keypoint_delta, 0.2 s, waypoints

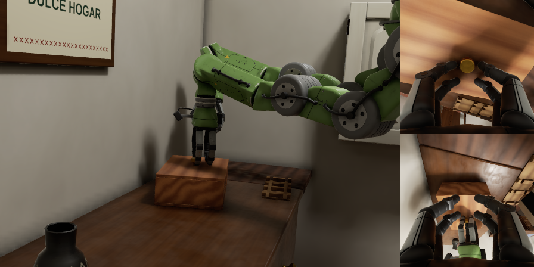R 31 189 1474, -3 94 -34, 100 0 -9, 26, tips 19 -21 147, 18 21 147, -18 21 146, -18 -21 147. L 19 253 1300, -1 100 0, -14 0 99, 37, tips 19 26 146, 18 -27 147, -18 -22 145, -18 22 146. Base. Camera 359, 1 14 99, 100 -5 0

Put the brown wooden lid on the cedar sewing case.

R500500500495500500504500499t500499500i500500500m500500500r500500500 L500492499499501503500501495t500500500i500500500m500496501r500503501 B500500500
